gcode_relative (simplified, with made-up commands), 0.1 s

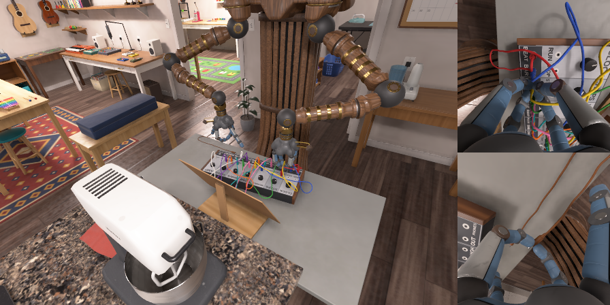R 401 -159 61, -2 6 -100, -98 19 3, 4, tips 0 -12 163, 134 0 167, 0 12 163, -139 0 164. L 477 270 83, -5 0 -100, 59 81 -3, 4, tips 0 9 177, 13 -1 178, -1 -15 179, -10 0 178. Base. Camera 1362 641 879, -62 -51 -59, -58 81 -9

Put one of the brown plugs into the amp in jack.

T1 G91 G1 X1.5 Y-3.5 Z15.1 A1.0 B0.9 C-3.9 S0.0
T1 M100 (thumb) 0.0 1.0 -0.4
T1 M100 (index) -1.1 0.0 0.7
T1 M100 (middle) 0.0 -1.1 -0.9
T1 M100 (ring) 1.3 0.0 0.1
T2 G91 G1 X0.0 Y0.0 Z0.0 A0.0 B0.0 C0.0 S0.0
